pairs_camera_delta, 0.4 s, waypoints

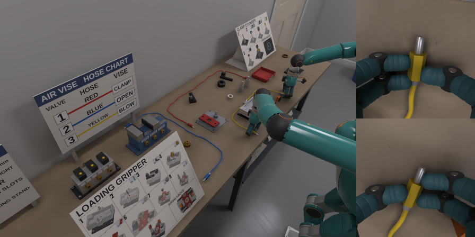R 646 -139 1461, 0 74 68, -15 67 -73, 9, tips 0 -16 128, 12 13 129, -12 7 130. L 374 73 1232, 0 74 68, -62 53 -58, 7, tips 0 13 127, 12 -12 130, -12 -10 129. Base. Camera 884, -1 -74 -67

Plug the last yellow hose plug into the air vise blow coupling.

R: position x=+1 y=-2 z=+0 grip=-9 thumb thumb_x=+0 thumb_y=+17 thumb_z=-11 index index_x=+0 index_y=-14 index_z=-7 middle middle_x=+0 middle_y=-16 middle_z=-10 | L: position x=+0 y=+1 z=+1 rotation rx=+0.0 ry=+0.1 rz=+0.0 grip=-7 thumb thumb_x=+0 thumb_y=-17 thumb_z=-10 index index_x=+0 index_y=+15 index_z=-9 middle middle_x=+0 middle_y=+14 middle_z=-9 | base forward=+0 left=+0 turn_left=+0.0
